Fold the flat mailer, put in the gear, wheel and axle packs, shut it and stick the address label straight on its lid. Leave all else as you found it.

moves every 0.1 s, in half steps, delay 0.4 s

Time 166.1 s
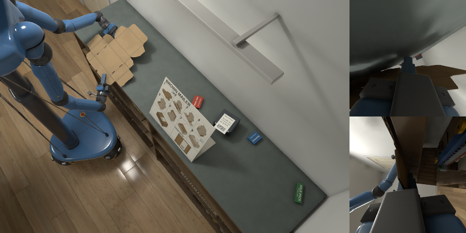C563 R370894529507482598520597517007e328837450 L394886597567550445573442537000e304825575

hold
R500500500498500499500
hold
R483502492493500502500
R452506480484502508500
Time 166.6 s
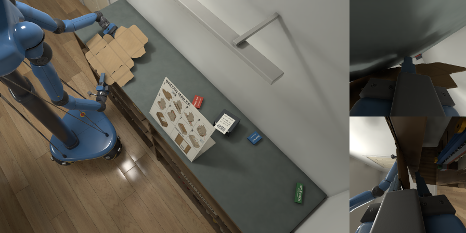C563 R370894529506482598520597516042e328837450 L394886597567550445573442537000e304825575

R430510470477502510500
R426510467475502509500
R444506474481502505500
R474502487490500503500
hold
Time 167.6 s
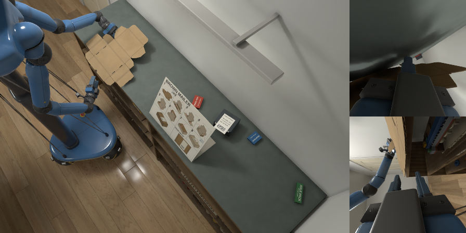C563 R354896522508503600513599496042e310831434 L394886597567550445573442537000e304825575

L498498499
R498500499
hold
hold
R495470496489500504460
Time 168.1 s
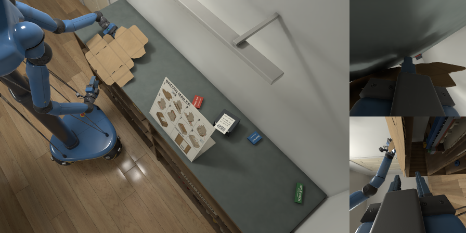C563 R353896523508503600514599496042e310831434 L393886596567550445573442537000e304826575

R490442490477502510460
R496432492471502510460
R513432506471502510500
R531440525473502509468
R554464545474502510500
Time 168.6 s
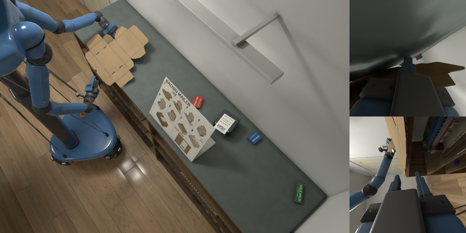C563 R353892522508510599511599490042e304826427 L394886597567550445573442537000e304825575

R573488560475502509500
R579500565475504509500
R577508564478504508500
R574522558485502506500
R561536548
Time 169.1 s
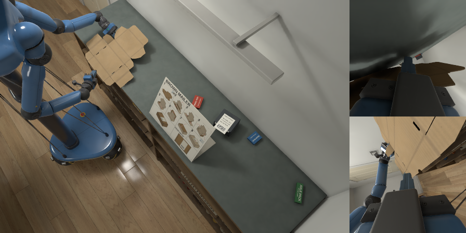C563 R361878528507536593501593464000e306826424 L393886597567550445573442536000e304826575

R533544526
R509546505
R497546495
R492546491
R489536491
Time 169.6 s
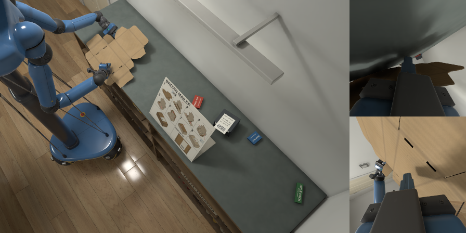C563 R380883544507548587496588452000e321835439 L393886597567550445573442537000e304826575

hold
R489522491
hold
L502498497500502500500
L504498488500506500500
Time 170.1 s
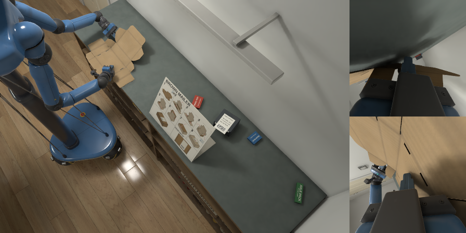C563 R381890544508546588497589454000e322835440 L393886597567550445573442537000e304825575

L504496482495506503500
L498490480484502513500
L491482483475498521500
L488480486473494525500
L490480487473492525500
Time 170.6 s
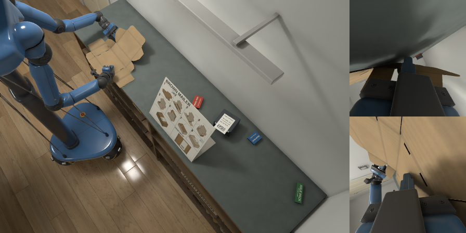C563 R381890544509546588497589454000e322835440 L394886596566549443574442535000e305825576

L489482489472492526500
L489482489472492526500
L487486487473490527500
L486490489475490529500
L486492489475492529500
